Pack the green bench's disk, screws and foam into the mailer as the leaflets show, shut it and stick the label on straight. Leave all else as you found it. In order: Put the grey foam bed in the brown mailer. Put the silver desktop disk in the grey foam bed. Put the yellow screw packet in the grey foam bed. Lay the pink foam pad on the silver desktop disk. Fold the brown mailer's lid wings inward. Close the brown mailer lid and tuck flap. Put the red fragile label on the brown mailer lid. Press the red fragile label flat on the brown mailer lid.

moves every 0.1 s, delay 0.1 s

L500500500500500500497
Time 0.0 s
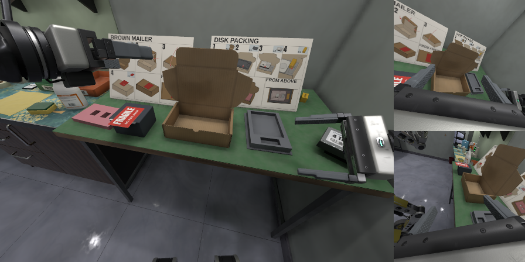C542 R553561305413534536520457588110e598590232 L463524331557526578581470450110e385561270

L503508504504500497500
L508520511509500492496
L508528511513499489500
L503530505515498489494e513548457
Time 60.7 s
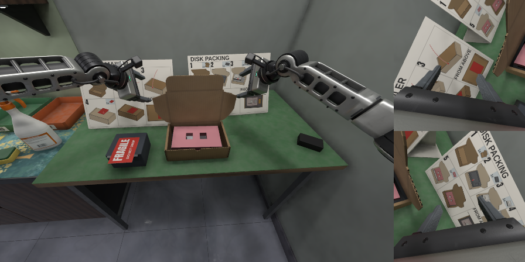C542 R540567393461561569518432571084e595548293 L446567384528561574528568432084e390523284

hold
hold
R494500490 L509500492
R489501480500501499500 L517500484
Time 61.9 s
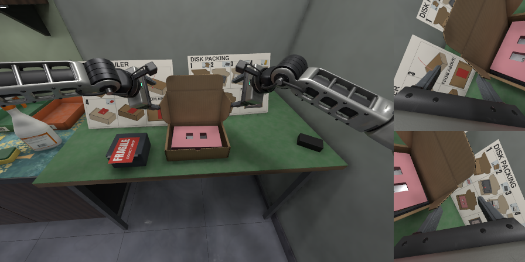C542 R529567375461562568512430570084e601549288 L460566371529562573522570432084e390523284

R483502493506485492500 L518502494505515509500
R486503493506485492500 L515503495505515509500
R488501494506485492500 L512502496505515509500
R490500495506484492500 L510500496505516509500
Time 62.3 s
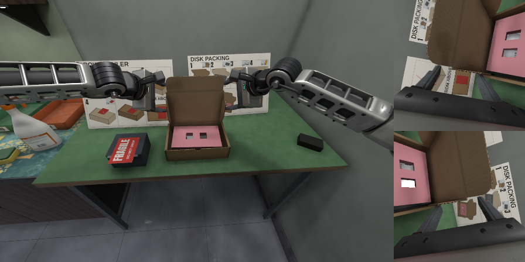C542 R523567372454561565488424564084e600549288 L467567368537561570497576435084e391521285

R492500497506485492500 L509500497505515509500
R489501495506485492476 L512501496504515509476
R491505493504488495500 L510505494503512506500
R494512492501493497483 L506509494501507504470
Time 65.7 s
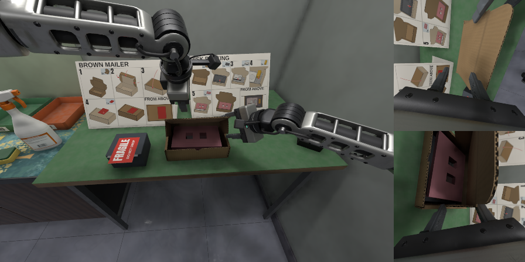C542 R522588352448562559473423557064e608555277 L489560349502588547501547412048e421504297

R499502503490512511500 L512507491497496500500e515498502
R500501502490511511500 L504504496
R500500502494507507500 L501509493
L501517488
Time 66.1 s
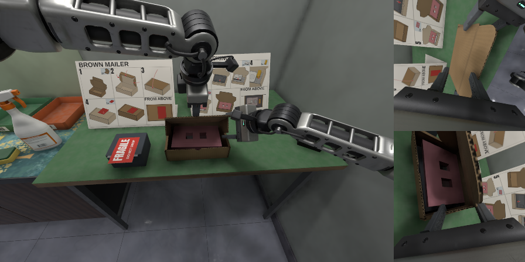C542 R521589353448562559497430571064e607558277 L495563346497591542506542410048e429503298

L501522490
R500498500500500500497 L500525494
R500497501 L500529498
R502497501 L499529502
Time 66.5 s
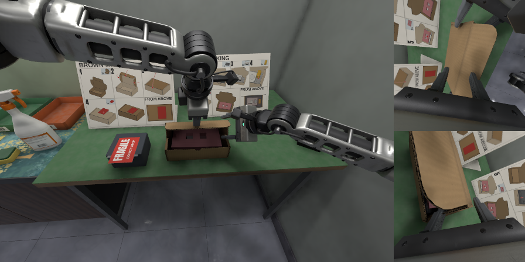C542 R521589353448562559500431573064e607558277 L496569342498591542506542410048e429505299

R514497502 L498526507
R527496502 L498523511500500501495
R534490503 L498521508
R533483502 L498518504
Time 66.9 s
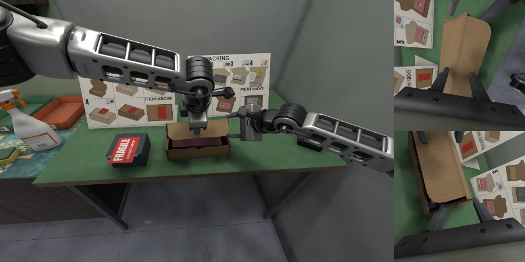C542 R526588354448562559500431572061e610556274 L496580343498591542506542409043e430511301

R531476502 L499517502
R527476502 L499517502
R516485502 L499515503501500500497
R506495501 L499512503
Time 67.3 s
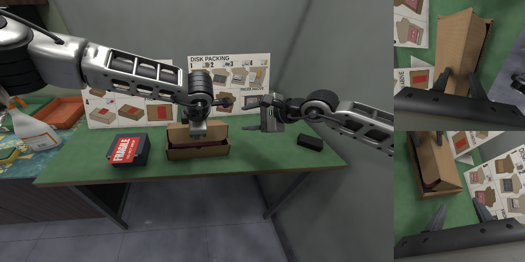C542 R540579354448562559500431572061e616549268 L496587344497591542506542409044e431514302

hold
L498504503
hold
hold
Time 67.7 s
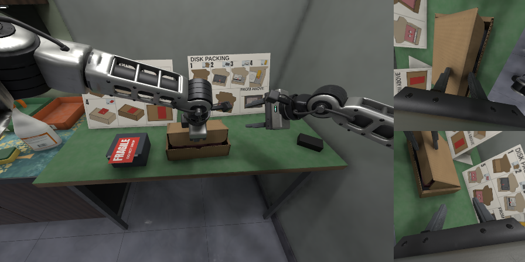C542 R541577354448562559500431573061e617548267 L496589344498591542507542410042e431515303

hold
hold
R499502501
R499502502
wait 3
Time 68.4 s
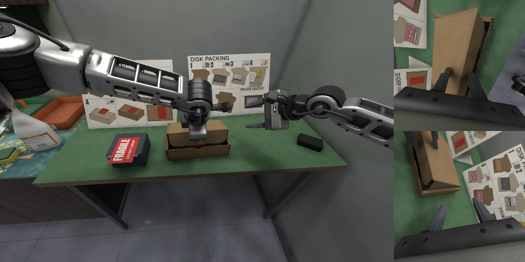C542 R541578355448562559500431573061e616548268 L496589344498591542507542410042e431516303

L499507505500500501507
L500511506500500501513
L501511506
L500510503500501500507
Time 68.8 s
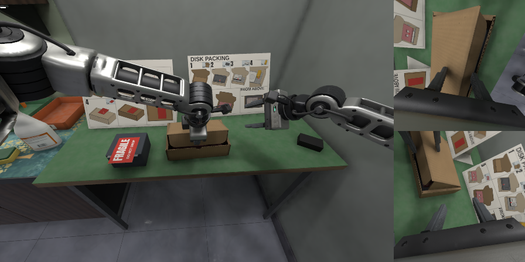C542 R541578355448562559500431573061e616548268 L496592344497591542506542410055e432517303

L501508498
L500506494500500500507
L500505492
L500506490
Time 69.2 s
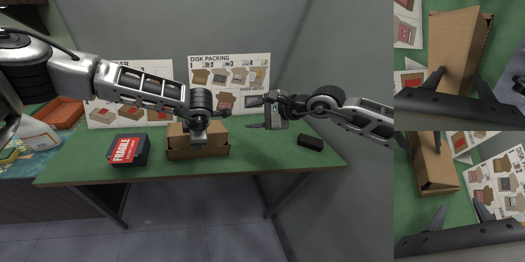C542 R541578355448562558500431573061e616548267 L496594343497591542506542410070e433518303

L501512489
L501519490e505507502
L501521492e504509502
L501519495e504510502
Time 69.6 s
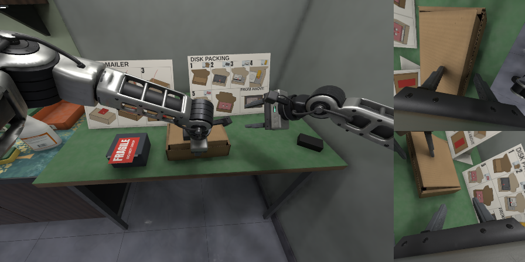C542 R541578355448562558500431573061e616548267 L496599340497590543506543410070e433520304

L500512497e502506501
hold
L500502499
R500500500
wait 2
R500502517493499499500 L499485499
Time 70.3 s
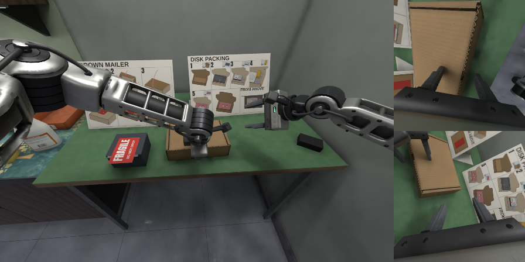C542 R541578355448562558500431573061e616548267 L497604339497590543506543410070e434522304

R499504532485499498494 L496468497500499500500
R497503530482498498500 L483464495505497503503
R498502520482498497491 L470471488509495506500
R500502512482498497500 L462477484511493508500
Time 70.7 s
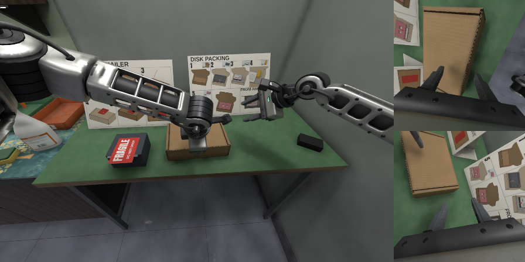C543 R540580364448572546497445584055e608549279 L493594337495589545507545411073e431516302

R500502507482498498492 L458483483512492509495e489478491
R500502503482498498500 L457488483512492510500
R501502500482498497491 L457493482513492510494
R501502497482498497500 L456498482513492509500
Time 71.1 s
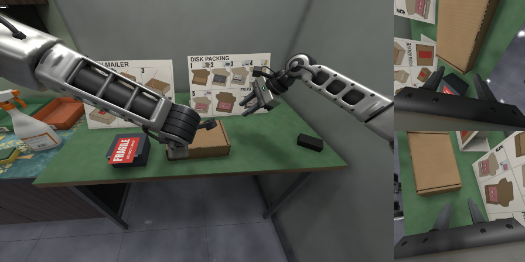C542 R540580368450583522492470595039e598546291 L476586330479579558509561421068e425507299

R501501494483499497496 L457502482513492509492
R501501494486499498500 L457507481512492509500
R501501496490499498500 L458510480512492510491
R500500498495499499500 L458512480513492510500e509518509
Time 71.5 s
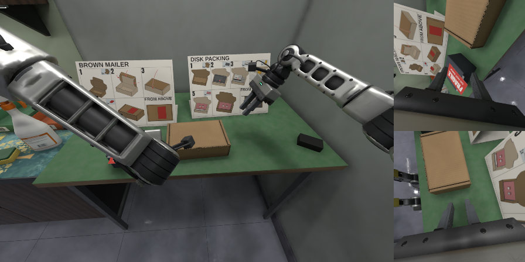C542 R541581366452588499489495599026e589543298 L458586322462563568509576435054e424507299

R500500499 L460514481512492509495e511523509
L468512485509494507500
L478509489507496505500
L488505494504497503500
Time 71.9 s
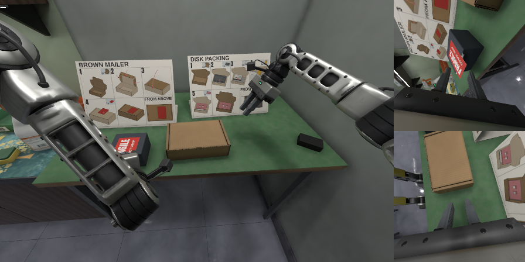C542 R541581365453588495488499599026e587542299 L442591315449546572505586449040e427515302

L495502498
hold
hold
hold
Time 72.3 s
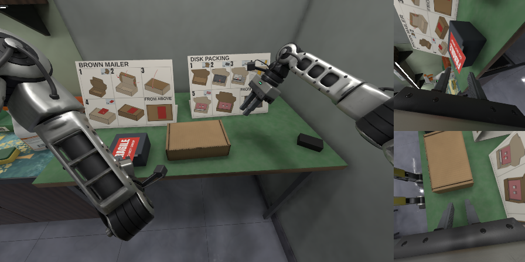C542 R541581365453588495488499599026e587542299 L438593312445541573503588453040e428519303

hold
hold
R500499499
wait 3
L496505507
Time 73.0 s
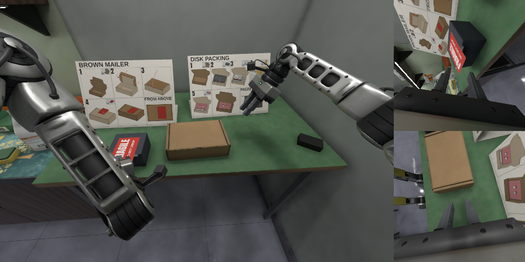C542 R541580365453588495488499599026e587542299 L438593312445541573503588453040e427519302

L491509515
L492508519e489499498
L495504518e489500497
L498501514
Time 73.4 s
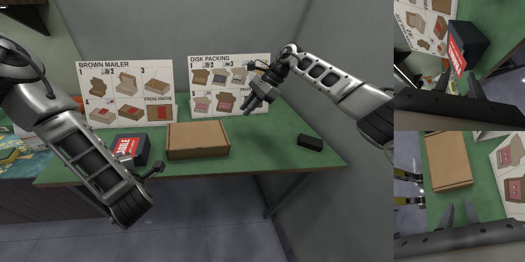C542 R541581365453588495489499599026e587542299 L435596319445541573503588453040e425519302

L499499510500500500500
L500499505
L500500502500500500460
L500499501
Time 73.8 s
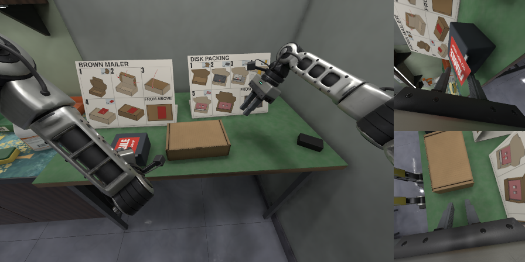C542 R541580365453588495489499599026e587542299 L434595322445541573503588453040e423517301

L500498500
hold
hold
hold
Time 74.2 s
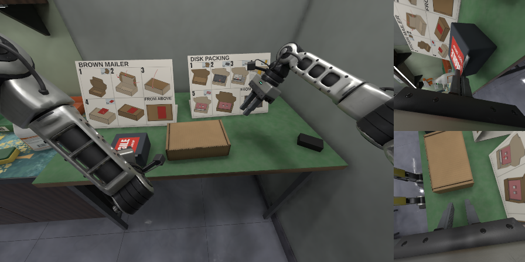C542 R541580365453588495489499599026e587542299 L434595323445540573503588453000e423517301

L501489501
L500478504499500500500
L500467510497499500500
L502462515495498500500
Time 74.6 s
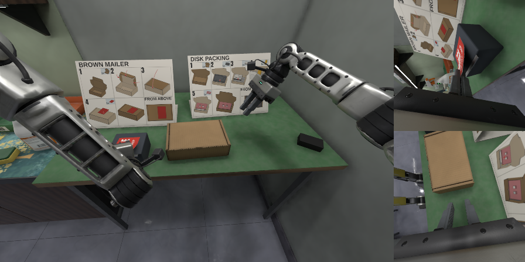C542 R541580365453588495488499599026e587542299 L434589324444541572503588452000e421512300

L516466520495499499500
L531476522495499499500
L542488521496499500500
L547496520497499500500
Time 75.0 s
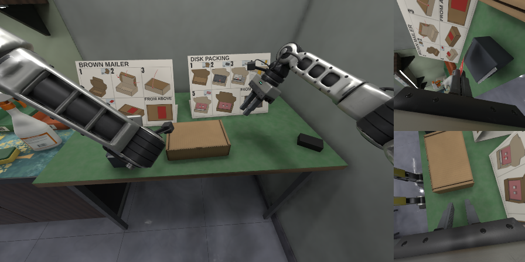C542 R541580365453588495488499599026e587542299 L441576331444547568505584447000e420501295

L549500518498500500500
L550501517498500500500
L550501518498500500500
L550501518498500499500
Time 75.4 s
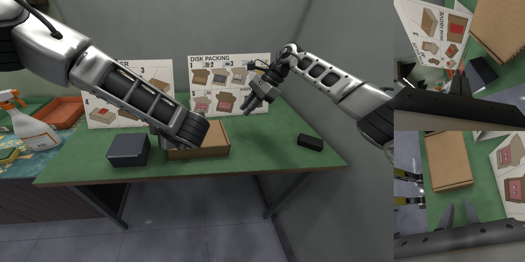C542 R541580365453588495489499599026e587542299 L465576340443550565506582443000e437504299

L549500518498500499500
L549500518498500500500
L549500518498500500500
L548501517
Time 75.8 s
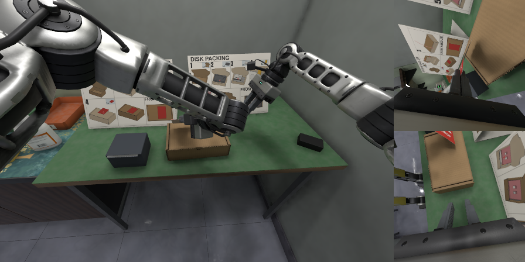C542 R541580365453588495489499599026e587542299 L486576348442552563507580440000e454511301

L538500514499500499500
L526500509
L513500506500501500500e510510498
L505500503e501507501
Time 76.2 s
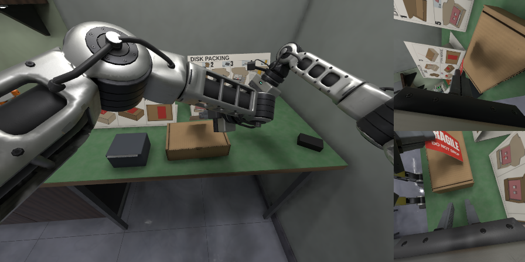C542 R541580365453588495489499599026e587542299 L500576353442554561508578438000e469518298

Le498504502
hold
hold
hold
R478505499499500500500 L501512500501501500500
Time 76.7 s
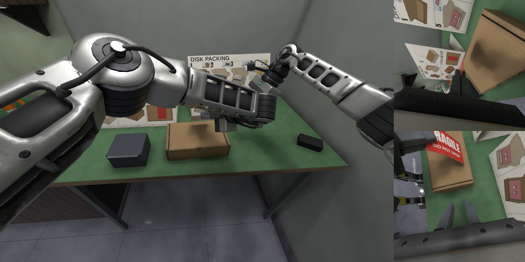C542 R541581365453588495488499599026e587542299 L502576354443554562507578438000e469520298

R455511497 L502524498
R444514496 L501528492
R446513496500501500500 L502524486e499515501
R447512496 L502524484e498520502
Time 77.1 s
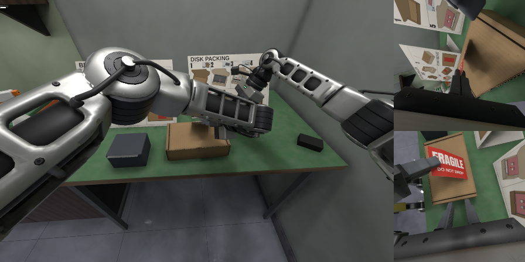C543 R526585364453588494488500599026e581544301 L502584352443553563506579439000e471525298

R448513496 L501525488
R455517497499501500500 L501521493
R464520498 L501515497
R480523499498500500500 L500508499
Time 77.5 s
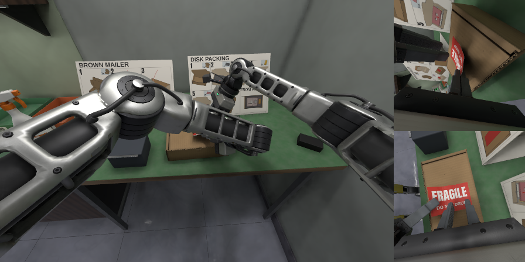C542 R504591362454588494490501599026e569547305 L503594347443553563506579439000e471533299

R494524500497500500500 L500503500
R500516500
hold
hold
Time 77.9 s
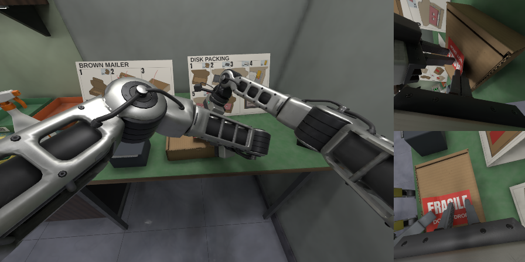C542 R499598362453588492490504599026e563550306 L502596347443553563506579439000e471534299

R500507500499500499500 L500498500500500500514
R500507500500500499500 L501495499500500500515
R500507499503500500500 L506490492500500499500
R500507499507500500500 L507486484500499498511
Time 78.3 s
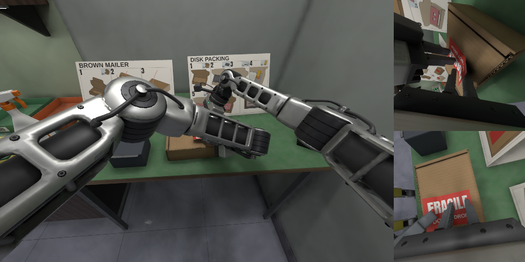C542 R499598362453588492490503599026e563550305 L502596347443553563506579439015e471534299

L489485481500494494500
R500506498 L468487481501490489511
R501499492498500499500 L457487482502488486500e453478513
R502491483496499499500 L456487482502487486512e456469507
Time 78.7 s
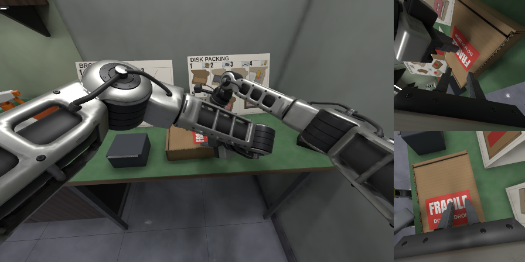C542 R499598362453588498490497599026e566551305 L498590339444557559518579441037e464528301

R503489473 L456486481502487486500e460459500
R504494467500500500500 L456486481501487486511e454467498
R503508474502500501500 L456487481501486486500e449478496
R501516487503500501500e515506492 L459489482501487487500e449486494
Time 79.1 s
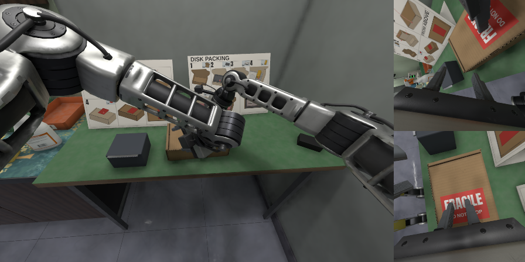C542 R500595352454588495490500599026e575552302 L480583331447568551544574449060e444513303

R500513495 L474493489501492492500
L490498496
R501505499
hold
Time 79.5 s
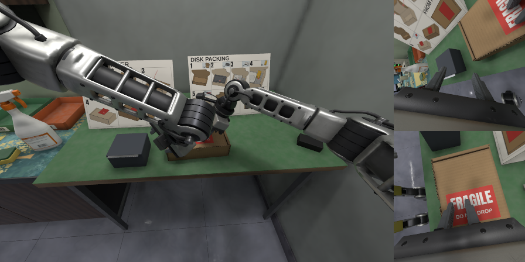C542 R500598348452588498490496599026e579553300 L468580326451573547559568456060e430509301

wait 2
L500500501
hold
L500500501
hold
L500500501
hold
R501501499500500499503 L498499500500500500512
